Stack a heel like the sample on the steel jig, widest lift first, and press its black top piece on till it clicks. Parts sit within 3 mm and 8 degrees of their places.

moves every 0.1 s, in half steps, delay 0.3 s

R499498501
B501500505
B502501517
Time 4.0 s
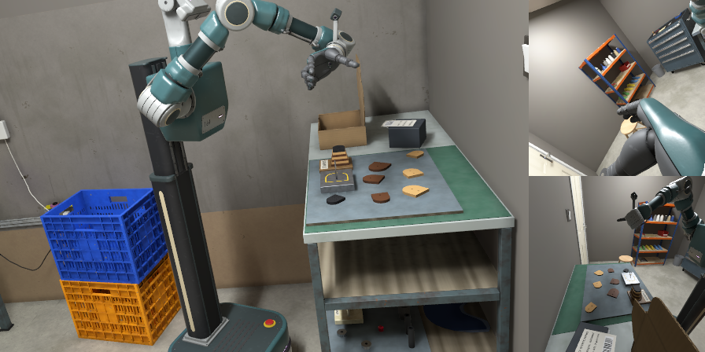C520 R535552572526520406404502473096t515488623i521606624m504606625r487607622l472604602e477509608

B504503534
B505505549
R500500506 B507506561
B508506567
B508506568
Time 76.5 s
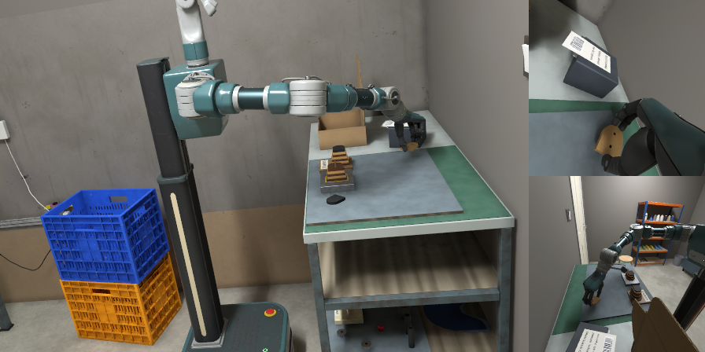C520 R598634650515599504572486568046t515517624i524578625m506577625r490541557l478541552e515568577

R399470449489472492500
R399470449486472500500
R399474446485472504500
R397478445486472506500
R400486445486472514500
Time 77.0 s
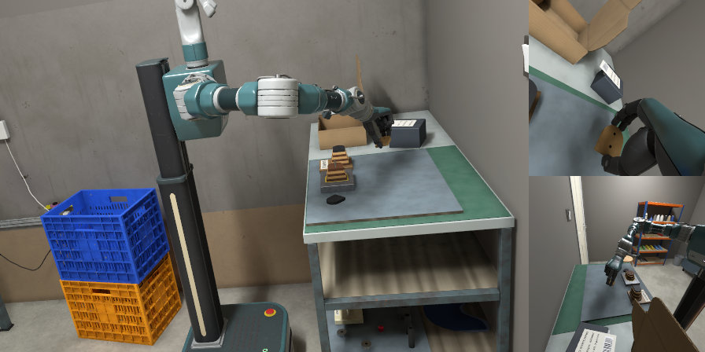C520 R573622636534594507549476584046t515517624i524578625m506577625r490542557l478541552e495559550

R404494446485470524500
R416506452488472533500
R430516460491474535500e480508489
R452524472495478531500e499508499
R474526486498484525500e510504504
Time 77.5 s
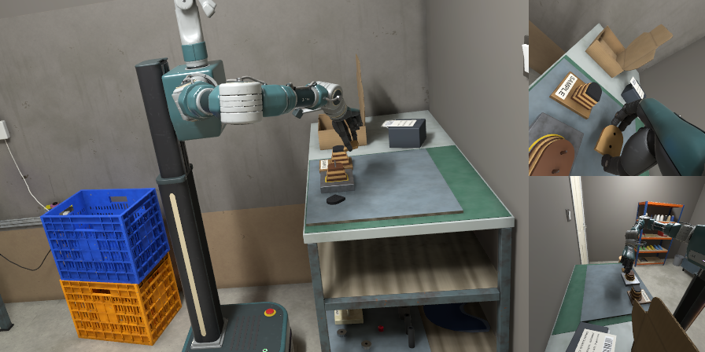C520 R545618620524597503526491596046t515517624i524578625m506577625r490542557l478541552e475557537

R490520496499492516500e517508508
hold
hold
hold
hold
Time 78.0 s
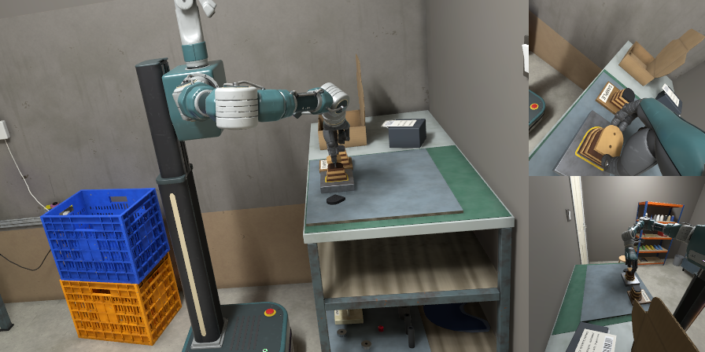C520 R533623614500600501511499599046t515517624i524578625m506577625r490542557l478541552e474559536

R500500503
R501502501499502501500
R501506501
R500508503
R497510503
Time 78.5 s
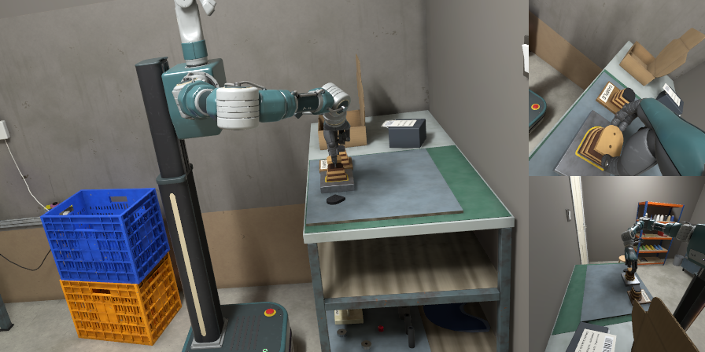C520 R534623614499600501511499599046t515517624i524578625m506577625r490542557l478541552e474559536

R497508503
R497508503
R499508501
R499508501
R497508503
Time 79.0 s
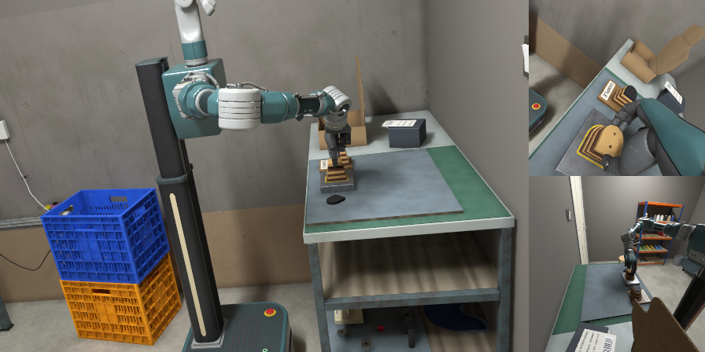C520 R534626613498600501512499599046t515517624i524578625m506577625r490542557l478541552e475559536

hold
hold
Rm500497499
R499500501t500503500i500499500m500499500
Rt500499500i500501500m500501500
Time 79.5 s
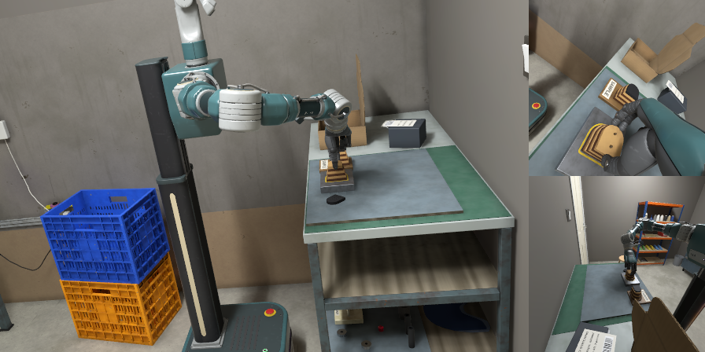C520 R534628613498600501512500599047t515516625i524578625m506577625r490542557l478541552e475560536

hold
Rt500498500i500502500m500502500
Rt500498500i500502500m500502500
Rt500497500i500504500m500503500
Rt500496500m500504500r500500502l500500502
Rr501497504
Rr500498506l501498505
Rr500500504l501498504
R497484503500498497500r500500504l500500503
R496464501500494492500t500501500i500499500r500500503l500500503
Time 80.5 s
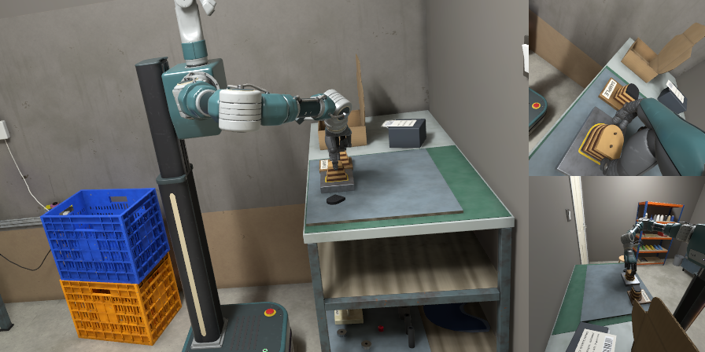C520 R534628613498600501512500599056t515511625i524583625m506583625r490541559l478541554e475560536

R490464476495482479500t500502500m500499500
R479484438491464463500t500507500i500497500m500497500r500500499l501499500
R475516417485448463500t500501500i500499500m500499500r500500501l500499501
R476548413480438475500t500504500i500497500m500497500r500500499l500500499e462512488
R485566421482436499500t500499500i500499500r500500501l500500501
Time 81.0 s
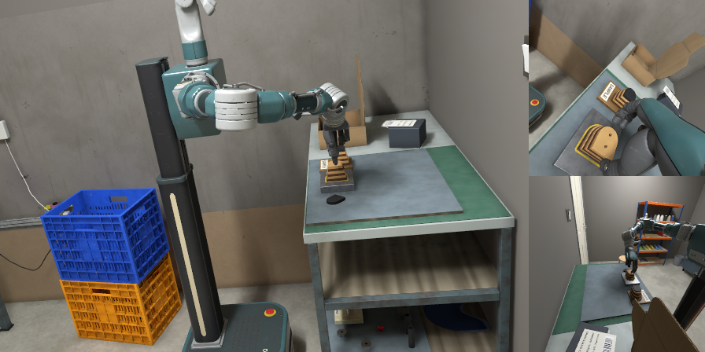C520 R534622611506600500505500600056t515511625i524582625m506583625r490540565l478540559e472559535

R490582427483438529500i501493501
R499562449495448540500i500498500r500500501
R501540473502464538500
R498522490502480527500
R496508499500492511500
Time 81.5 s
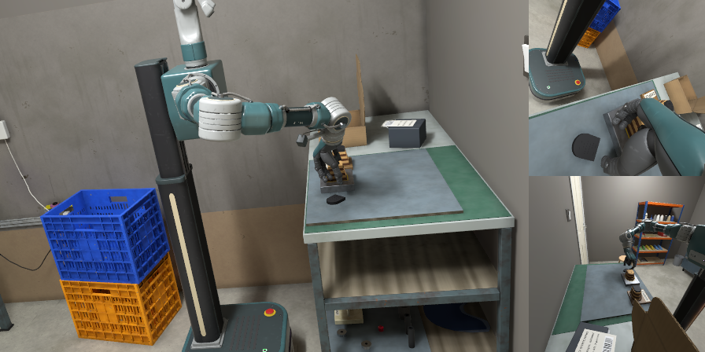C520 R529634589518598497453511587050t515515625i524580625m506579625r490540565l478539559e467563533

hold
hold
R500500503
R503508503
R500514503499502501500
